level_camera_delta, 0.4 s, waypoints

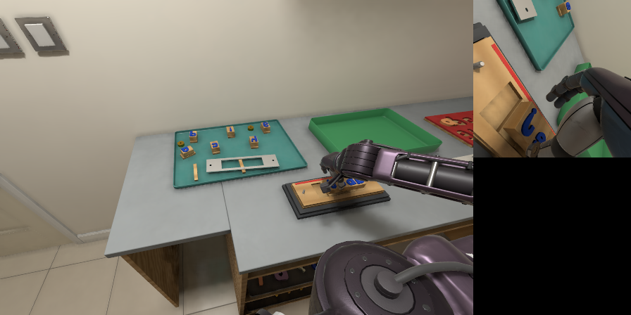R 283 433 375, 41 91 7, -22 2 98, 54, tips 13 6 104, 20 73 106, 6 73 105, -8 34 55, -18 33 50. Base. Head -37 43. Camera 519, 0 68 73, 100 0 0

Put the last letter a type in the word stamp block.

R499500501499500500501t500500500i500501500m500500500r500500500l500500498 B495544573 E498499
